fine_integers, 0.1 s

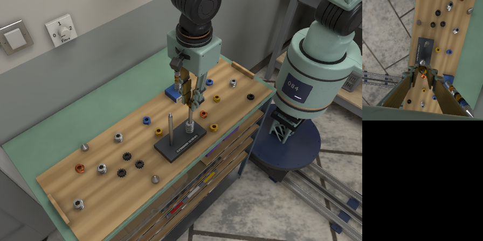R 720 -122 198, -1 0 -100, 2 -100 0, 28. Camera 1145 269 858, -42 -43 -80, -72 69 0
72004,-12156,19797,-31405,-293,102,2827

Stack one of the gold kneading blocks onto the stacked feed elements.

72014,-12140,15267,-31401,-391,86,2065
